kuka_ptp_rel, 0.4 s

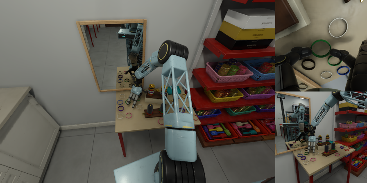R joints 25 59 25 91 -34 39 -109, 777 -99 48, -1 1 -100, -58 82 1, 48, tips 0 -37 160, 30 116 164, 0 34 162, -30 118 162. Torso joints 541. Base. Camera 17 175 955, 66 -24 -71, -34 -94 0

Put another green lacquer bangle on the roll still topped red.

PTP_REL {A1 3.06, A2 -9.23, A3 1.33, A4 11.60, A5 0.90, A6 -2.23, A7 1.03}
GRIP(32.4)
SET_thumb({thumb_x 0.0, thumb_y 2.9, thumb_z -0.6})
SET_index({index_x 0.0, index_y -1.6, index_z 2.0})
SET_middle({middle_x 0.0, middle_y -3.6, middle_z -1.1})
SET_ring({ring_x 0.0, ring_y -7.4, ring_z 5.2})
